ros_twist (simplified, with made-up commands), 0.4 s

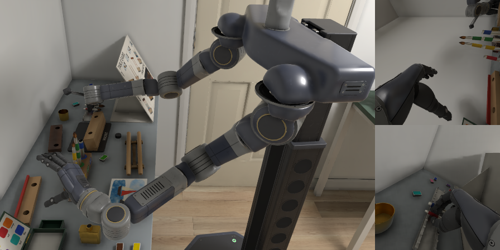R 593 -542 29, 19 -31 -93, -12 -95 29, 14, tips 15 32 124, 23 62 125, 6 62 126, -10 40 66, -22 39 60. L 632 102 179, 88 -32 -35, -3 69 -72, 96, tips 15 12 123, 21 -106 124, 4 -106 125, -13 -107 122, -28 -104 102. Base. Camera 410 777 788, -17 -82 -54, -98 16 7

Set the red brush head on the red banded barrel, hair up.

right_twist: {linear: {x: 0.000, y: -0.004, z: -0.011}, angular: {x: 0.00, y: 0.00, z: 0.00}}
right_gripper: {position: 0.013}
right_thumb: {thumb_x: 0.000, thumb_y: 0.007, thumb_z: 0.002}
right_index: {index_x: 0.000, index_y: -0.004, index_z: 0.000}
right_middle: {middle_x: 0.000, middle_y: -0.006, middle_z: 0.000}
right_ring: {ring_x: 0.000, ring_y: 0.000, ring_z: 0.000}
right_little: {little_x: 0.000, little_y: 0.000, little_z: 0.000}
left_twist: {linear: {x: 0.000, y: 0.000, z: 0.000}, angular: {x: 0.00, y: 0.00, z: 0.00}}
left_gripper: {position: 0.096}
left_thumb: {thumb_x: 0.000, thumb_y: 0.000, thumb_z: 0.000}
left_index: {index_x: 0.000, index_y: 0.000, index_z: 0.000}
left_middle: {middle_x: 0.000, middle_y: 0.000, middle_z: 0.000}
left_ring: {ring_x: 0.000, ring_y: 0.000, ring_z: 0.000}
left_little: {little_x: 0.000, little_y: 0.000, little_z: 0.000}
cmd_vel: {linear: {x: 0.000, y: 0.000}, angular: {z: 0.000}}
